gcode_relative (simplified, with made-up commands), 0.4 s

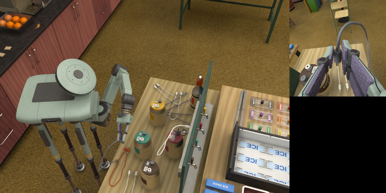R 393 -284 393, -18 -89 -42, -93 30 -22, 15. Base. Camera 550 -1235 1822, 0 67 -75, 100 -4 -4

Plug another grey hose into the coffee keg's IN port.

G91 G1 X52.7 Y-49.4 Z-47.1 A-5.7 B9.2 C5.0 S0.0
